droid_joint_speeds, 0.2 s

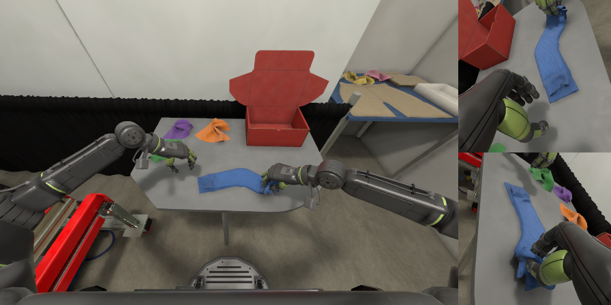R joints 49 66 -72 121 71 -34 -8, 398 -158 832, 10 14 -99, 51 84 17, 3, tips 17 42 121, 20 61 125, 4 59 125, -13 55 122, -27 56 109. L joints 51 53 -53 106 86 -66 -27, 452 176 879, 0 0 -100, -37 93 0, 40, tips 15 -19 124, 21 -75 125, 4 -74 125, -13 -75 122, -28 -77 109. Torso joints 394. Base. Head 0 48. Camera 101 0 1361, 67 0 -74, 0 -100 0

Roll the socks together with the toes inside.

[0.21, -0.06, 0.09, 0.06, 0.17, -0.23, -0.11, 1.00, 0.001, 0.005, -0.004, 0.000, 0.000, 0.000, 0.000, 0.000, 0.000, 0.000, 0.000, 0.000, 0.000, 0.000, 0.000, 0.00, 0.00, 0.00, 0.00, 0.00, 0.00, 0.00, 0.58, 0.000, 0.000, 0.000, 0.000, 0.000, 0.000, 0.000, 0.000, 0.000, 0.000, 0.000, 0.000, 0.000, 0.000, 0.000, 0.000, 0.000, 0.000, 0.00, 0.00, 0.00]
